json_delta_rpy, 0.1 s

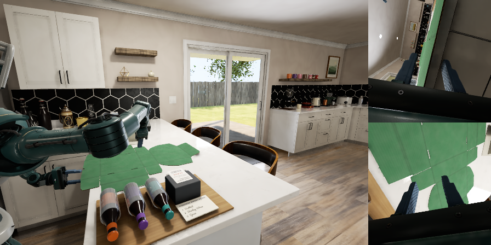R 462 -296 214, 33 47 -82, 47 67 57, 44. L 337 31 3, 61 -79 0, -1 -1 -100, 46. Base. Camera -129 -878 466, 86 47 -20, 48 -88 -1

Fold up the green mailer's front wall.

{"left": {"position": {"x": 4.6, "y": -5.6, "z": -0.1}}}
